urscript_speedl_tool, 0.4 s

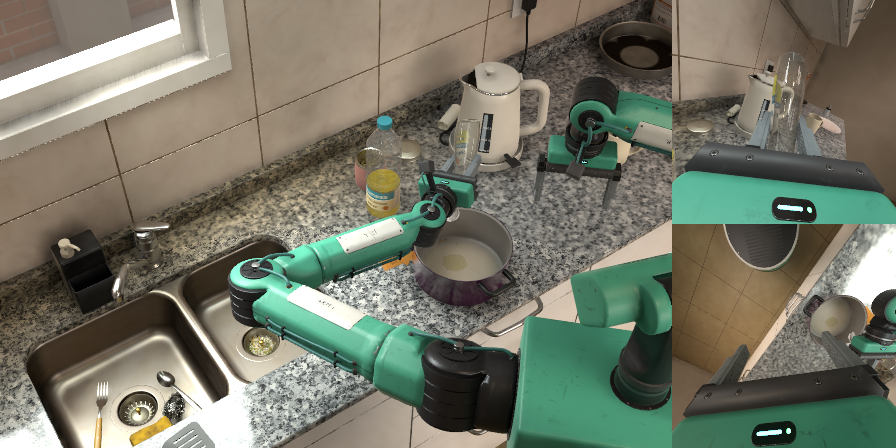R 393 1116 1116, 0 100 0, -98 0 20, 108. L 242 1248 1365, 48 0 88, 87 -18 -47, 36. Camera 2372, -2 72 69, 100 2 0

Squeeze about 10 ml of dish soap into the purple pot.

speedl(in_tool([0.000, 0.000, 0.000, 0.00, 0.00, 0.00]), a=5) # right
rq_move(4) # right
speedl(in_tool([0.000, 0.000, 0.000, 0.00, 0.00, 0.00]), a=5) # left
rq_move(183) # left
